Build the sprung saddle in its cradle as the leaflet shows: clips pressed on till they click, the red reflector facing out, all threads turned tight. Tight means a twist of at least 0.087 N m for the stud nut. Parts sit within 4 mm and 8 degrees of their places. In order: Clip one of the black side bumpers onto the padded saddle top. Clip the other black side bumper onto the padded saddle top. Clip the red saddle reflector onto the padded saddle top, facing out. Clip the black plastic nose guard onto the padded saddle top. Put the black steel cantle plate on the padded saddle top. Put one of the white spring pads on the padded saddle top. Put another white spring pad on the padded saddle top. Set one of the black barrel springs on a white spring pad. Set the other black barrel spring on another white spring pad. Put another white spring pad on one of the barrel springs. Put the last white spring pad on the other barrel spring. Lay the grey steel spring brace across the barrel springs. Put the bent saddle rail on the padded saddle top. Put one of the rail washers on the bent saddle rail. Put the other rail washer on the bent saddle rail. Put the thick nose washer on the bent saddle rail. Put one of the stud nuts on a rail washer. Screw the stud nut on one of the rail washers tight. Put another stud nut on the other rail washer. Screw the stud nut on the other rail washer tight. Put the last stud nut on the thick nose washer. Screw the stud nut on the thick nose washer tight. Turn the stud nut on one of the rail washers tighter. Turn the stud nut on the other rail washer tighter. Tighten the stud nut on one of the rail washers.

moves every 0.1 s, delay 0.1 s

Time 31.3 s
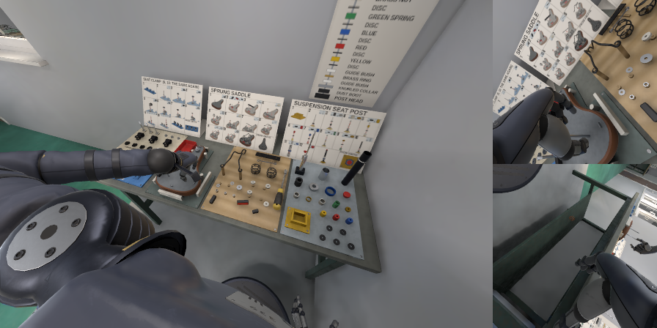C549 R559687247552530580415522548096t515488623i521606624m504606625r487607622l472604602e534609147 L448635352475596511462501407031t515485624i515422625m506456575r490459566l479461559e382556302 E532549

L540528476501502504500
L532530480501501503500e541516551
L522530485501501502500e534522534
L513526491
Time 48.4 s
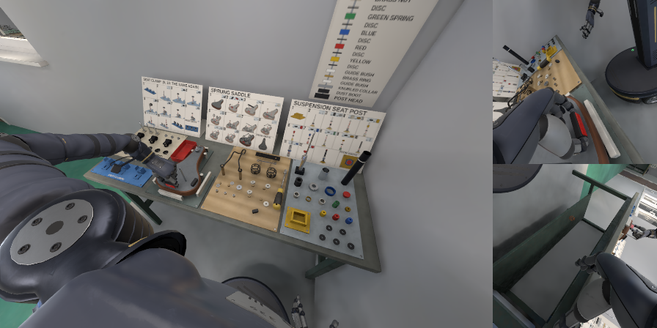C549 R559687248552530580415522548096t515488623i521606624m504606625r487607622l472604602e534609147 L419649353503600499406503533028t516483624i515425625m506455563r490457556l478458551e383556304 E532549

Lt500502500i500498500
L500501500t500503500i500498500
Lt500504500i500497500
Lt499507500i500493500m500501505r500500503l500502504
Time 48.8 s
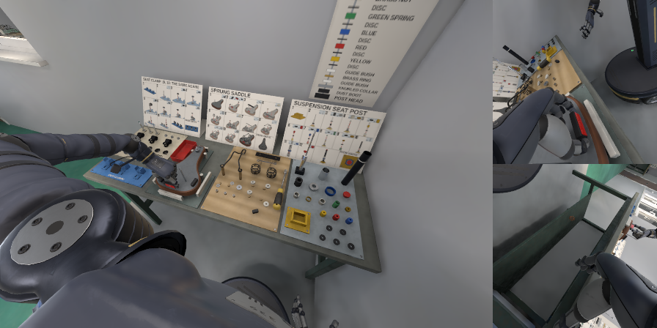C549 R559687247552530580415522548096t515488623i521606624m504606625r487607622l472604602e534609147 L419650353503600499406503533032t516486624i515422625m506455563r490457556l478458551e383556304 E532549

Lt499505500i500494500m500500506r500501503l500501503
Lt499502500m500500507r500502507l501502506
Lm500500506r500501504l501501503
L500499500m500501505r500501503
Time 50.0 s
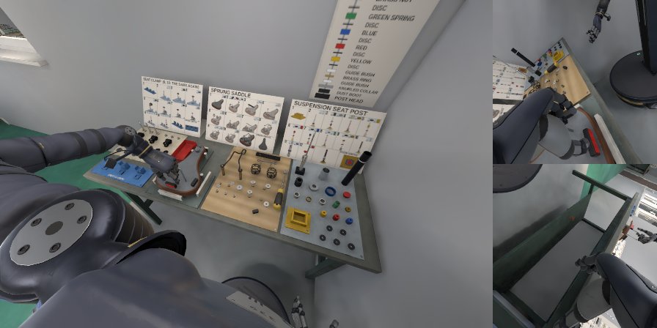C549 R559687247552530580415522548096t515488623i521606624m504606625r487607622l472604602e534609147 L428636347502600499404502527030t515485624i515423625m506457574r490460566l479461560e378555291 E532549

L546504477500492500500t500499500
L547508479500491500500t501488498i501512498m500500498r500500499l500499498e502500503
L548511482500491500500t500498500i500501500m500499500r500500501l501500500e504501512
L549512485500491500500t500492499i500507499m500500499r500500499l500500499e508501521
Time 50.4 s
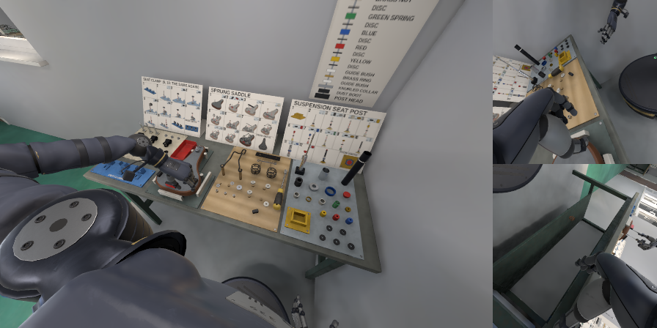C549 R559687247552530580415522548096t515488623i521606624m504606625r487607622l472604602e534609147 L447638337501600499401501514019t515478624i516431625m506457573r490460565l478461559e378554293 E532549

L549514487500490500500t499504501i499494501m500500501r500500501l500500501
L549514490500490500500
L547514492500490500500
L546514494500491500500t500502500
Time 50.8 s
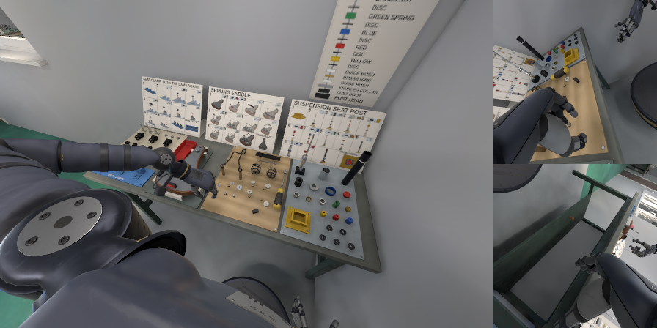C549 R559687247552530580415522548096t515488623i521606624m504606625r487607622l472604602e534608147 L468644332501600499400501500022t515479624i515427625m506457574r490460566l478461560e385555307 E532549

L545513495500492500500
L546513496500492500500
L547512496501491500500e534521534
L549511496501491500500e534528529
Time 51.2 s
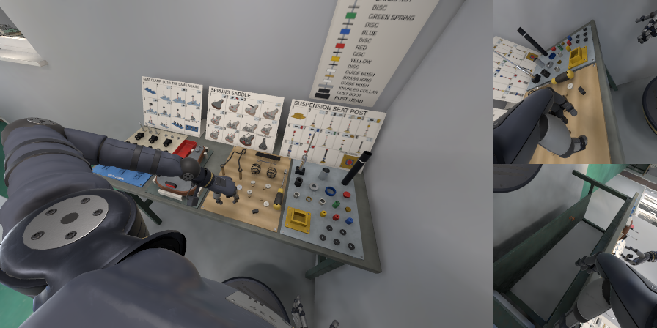C549 R559687247552530580415522547096t515488623i521606624m504606625r487607622l472604602e534608147 L488650330500600499401500489023t515480624i515426625m506457574r490460566l478461560e398561323 E532549

L546509496500492500500
L540507496501494500500
L531504496501496500500
L523502496500497500500
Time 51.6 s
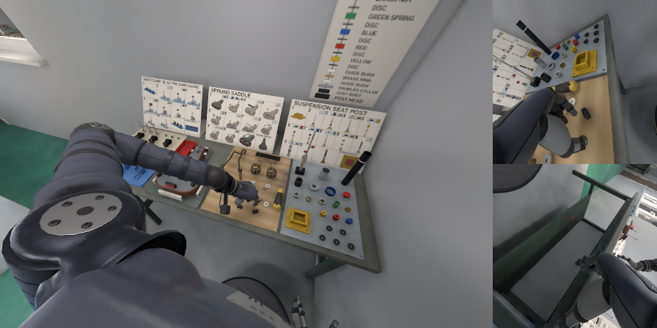C549 R559687247552530580415522548096t515488623i521606624m504606625r487607622l472604602e534609147 L506653328500600500402500479023t515480624i515426625m506457574r490460566l478461560e411572332 E532549

L514501497
hold
hold
hold
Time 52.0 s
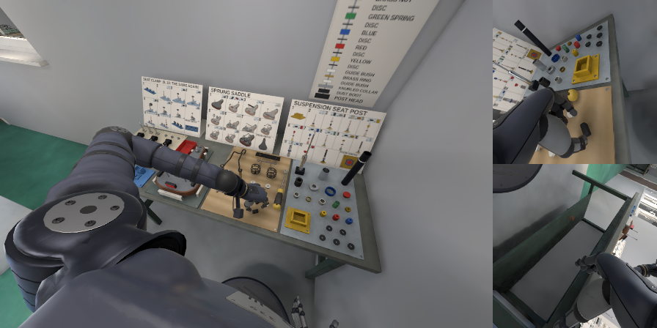C549 R559687247552530580415522548096t515488623i521606624m504606625r487607622l472604602e534609147 L511654327500600499403500477023t515480624i515426625m506457574r490460566l478461560e414575333 E532549

hold
L499504501501500500500
L499509501
L499513500
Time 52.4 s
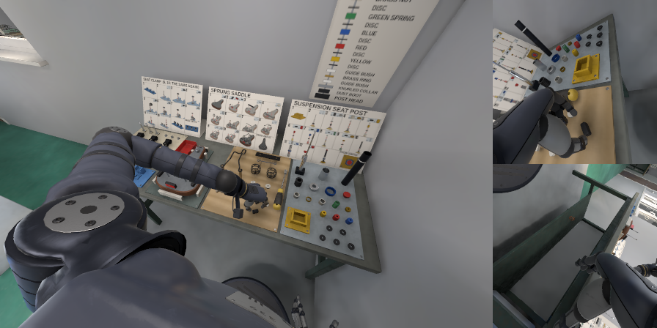C549 R559687247552530580415522547096t515488623i521606624m504606625r487607622l472604602e534609147 L511654327500600500403500477023t515480624i515426625m506457574r490460566l478461560e414575333 E532549

L500513500
L500511500
L500507500
L500503500
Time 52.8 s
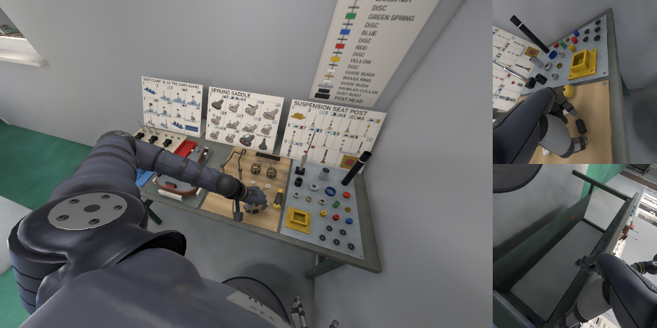C549 R559687247552530580415522548096t515488623i521606624m504606625r487607622l472604602e534609147 L511660327500600500403500477023t515480624i515426625m506457574r490460566l478461560e415578332 E532549

L500501500
hold
Lt500494500i500505500
hold
Li500506500
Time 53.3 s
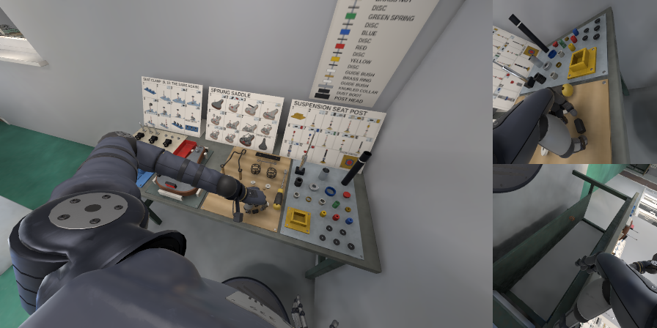C549 R559687247552530580415522548096t515488623i521606624m504606625r487607622l472604602e534609147 L511661327500600500403500477020t515478624i515428626m506457574r490460566l478461560e415578332 E532549

Lt500496500i500506500
Lt500496500i500506500
Lt500496500i500506500
Lt500499500i500502500
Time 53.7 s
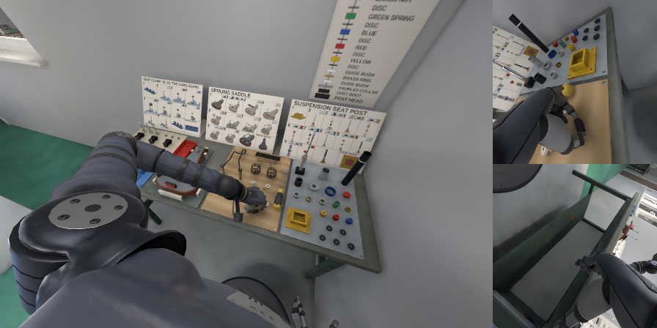C549 R559687247552530580415522548096t515488623i521606624m504606625r487607622l472604602e534609147 L511661327500600500403500477012t515473625i515434626m506457574r490460566l478461560e415578332 E532549

Lt501485496i502516495m500500499r500500498l501500499
Lt503471489i505529487m500500497r500500497l501500497
Lt505462483i508537481
Lm500500497r500500497
Lt505462483i505536481m500500497r500500497l501500498
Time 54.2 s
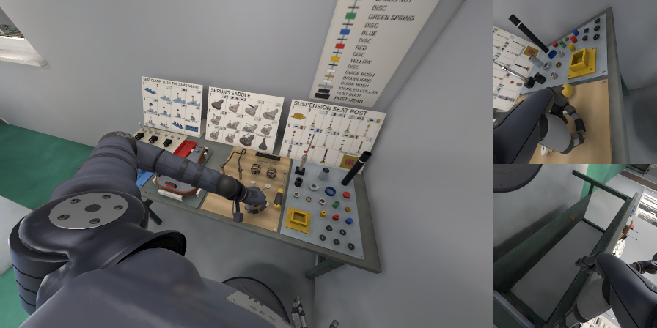C549 R559687247552530580415522548096t515488623i521606624m504606625r487607622l472604602e534609147 L511661327500600500403500477009t514471624i517437625m506456572r490460564l479461557e415578332 E532549

Li507536481m500500497l501499498
Lt505462482m500500497r500500497l501499498
Lm500500497l500500498
L500498500m500500497r500499497l500500498
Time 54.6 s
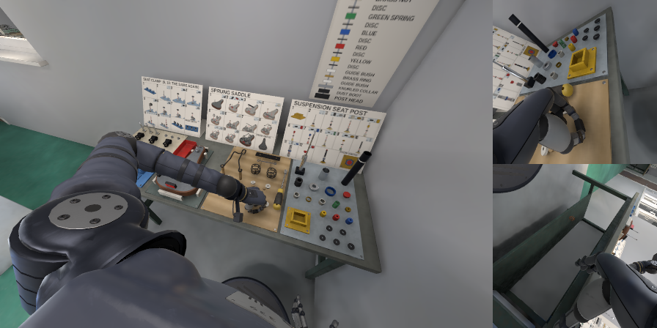C549 R559687247552530580415522548096t515488623i521606624m504606625r487607622l472604602e534609147 L511661327500600500403500477009t514471624i516437625m506456568r490460560l479460555e415578332 E532549

L500494500
L498489503500498500500m500500497r500499498l500499498
L494486507500495500500
L488485515500490500500t506463482m500499498r500499498
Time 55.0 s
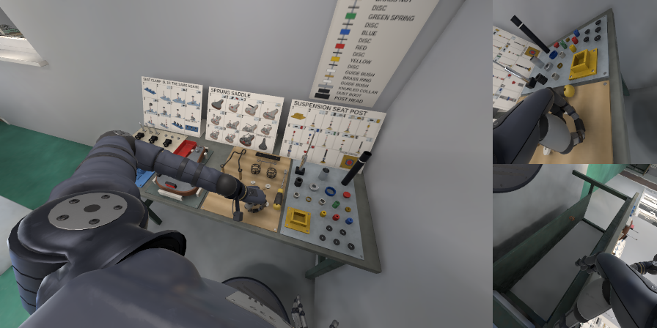C549 R559687247552530580415522548096t515488623i521606624m504606625r487607622l472604602e534609147 L510657328500600500403500475009t514471624i516437625m507456564r490459558l479460552e413576332 E532549

L481485523500485500500
L475484530500480500500m500499499r500499499l500499499e479484490
L471484534500474500500e480484489
L470484536500471501500
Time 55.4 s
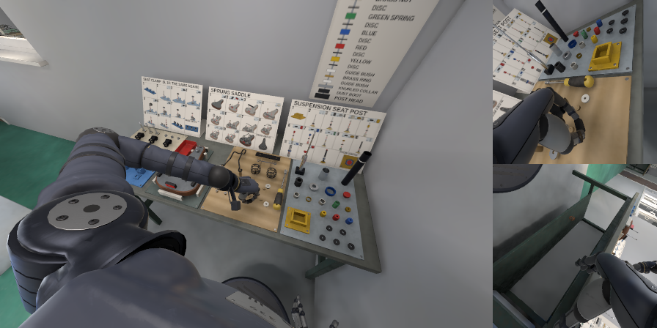C549 R559687247552530580415522548096t515488623i521606624m504606625r487607622l472604602e534609147 L502651339500600500413500452009t514471624i516437625m507455563r490458556l478459551e405570328 E532549

L470485535500470501500
L472487535500470500500
L473488533501470500500
L473489532501470501500
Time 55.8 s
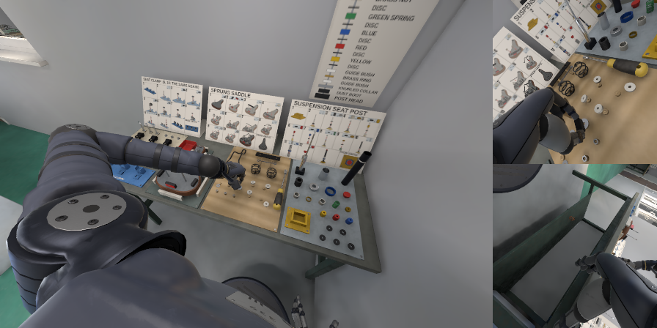C549 R559687247552530580415522547096t515488623i521606624m504606625r487607622l472604602e534609147 L489645354500600500442500418010t514471624i516437625m507455562r490458556l478458551e400566324 E532549

L474490531500470501500
L475490531500470501500
L475490531500470501500
L475491531500470501500t507463483r499499499
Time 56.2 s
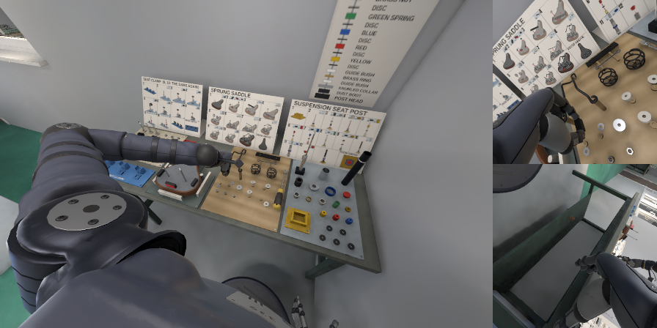C549 R559687247552530580415522548096t515488623i521606624m504606625r487607622l472604602e534609147 L478640367499600500484500401010t514471624i516437625m507455562r490458556l478458551e399565324 E532549

L475492530500470500500
L475493531500470500500e509500508
L475493531500470501500e511499510
L474493532500470501500
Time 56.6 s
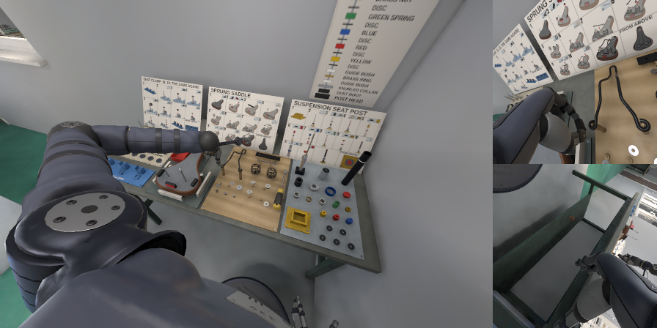C549 R559687247552530580415522548096t515488623i521606624m504606625r487607622l472604602e534609147 L467637381500600499529499404010t517471624i516437625m507455562r489457556l478458551e403565327 E532549

L473494532500470501500
L472496534500470501500
L471497535501470501500
L470499537501470501500
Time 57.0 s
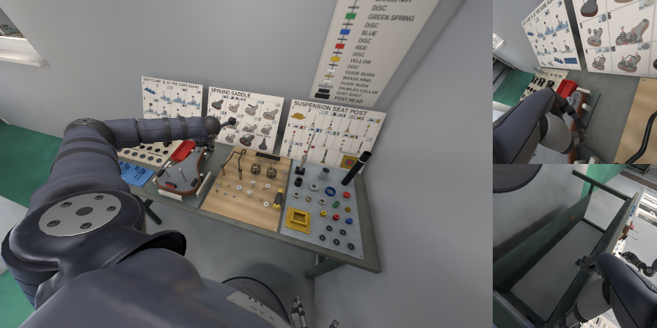C549 R559687247552530580415522548096t515488623i521606624m504606625r487607622l472604602e534609147 L455635395500600499568499426010t517471624i516437625m507455562r489457556l478458551e409567332 E532549

L469502538500471501500
L471508535500474501500
L476514529501479501500
L483517520501485501500
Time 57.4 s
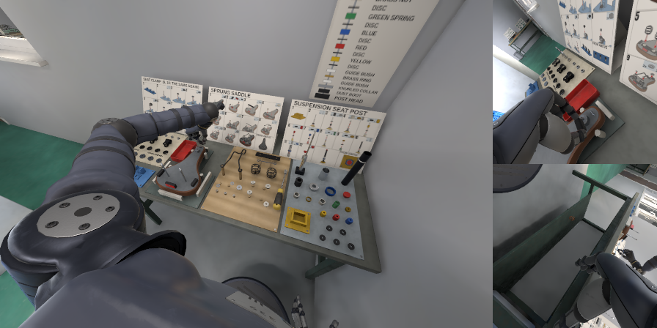C549 R559687247552530580415522548096t515488623i521606624m504606625r487607622l472604602e534609147 L442637410500600498591500459010t517471624i516437625m507455562r489457556l478458551e421571337 E532549

L491518511500490500500
L496514505501494500500t503463482e512504504
hold
hold
